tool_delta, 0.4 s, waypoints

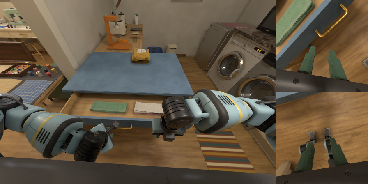R 111 448 139, 1 100 0, 100 -1 -6, 34. L -153 519 178, 0 86 51, 50 45 -74, 28. Base. Head 3 48. Camera 1334, 0 74 67, 100 0 0

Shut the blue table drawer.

R500500500 L520523543527510541500
